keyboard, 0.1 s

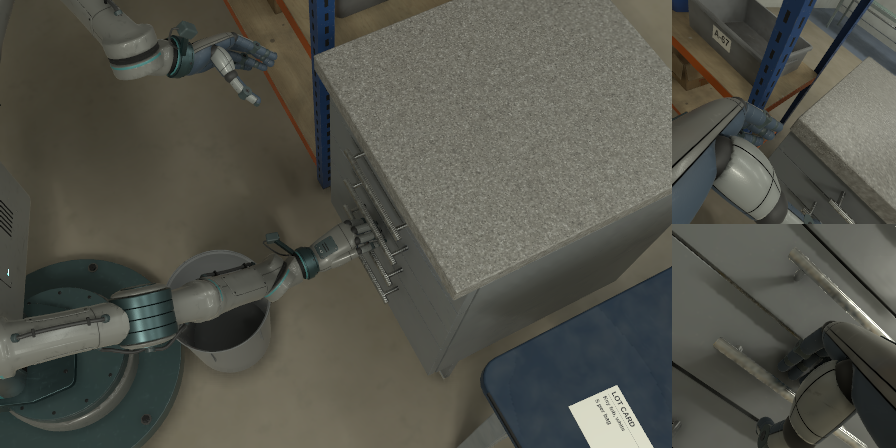R 58 1355 610, 64 69 34, 61 -72 33, 53, tips 15 12 121, 20 80 123, 4 79 123, -12 78 119, -28 87 105. L -123 988 736, 79 53 -31, -18 -27 -94, 93, tips 15 10 122, 21 -103 119, 4 -105 123, -13 -106 119, -28 -102 98. Camera 1374, 0 91 43, 100 0 0

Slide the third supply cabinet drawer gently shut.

R> a9 r7 s4 z10 index 0 2 -1 middle -1 -2 0
